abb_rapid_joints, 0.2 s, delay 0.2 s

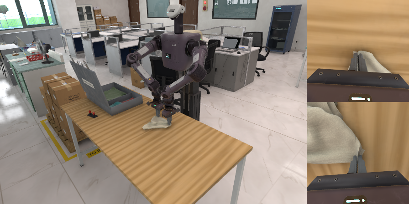R joints 74 4 -129 95 -50 -19 -1, 296 -10 814, 0 0 -100, 0 -100 0, 2. L joints 74 38 -124 106 -50 -23 64, 326 164 832, -1 0 -100, 100 1 -1, 3. Torso joints 867. Base. Camera 1232 1124 1674, -56 -70 -44, -77 64 -5
T_ROB_R: MoveAbsJ [73.9,4.3,-129.4,94.6,-50.4,-19.0,-1.0], vmax, fine, tool0;
T_ROB_R: g_MoveTo 2.4;
T_ROB_L: MoveAbsJ [73.9,37.6,-124.4,105.9,-49.8,-23.1,64.2], vmax, fine, tool0;
T_ROB_L: g_MoveTo 2.5;
Set_torso [867.1];
Set_base [0.0,0.0,0.0];

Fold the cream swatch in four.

T_ROB_R: MoveAbsJ [75.5,5.3,-128.5,96.5,-51.9,-18.6,-0.2], vmax, fine, tool0;
T_ROB_R: g_MoveTo 0.0;
T_ROB_L: MoveAbsJ [75.0,38.5,-123.9,107.4,-51.2,-23.0,64.8], vmax, fine, tool0;
T_ROB_L: g_MoveTo 0.0;
Set_base [0.0,-0.1,0.0];
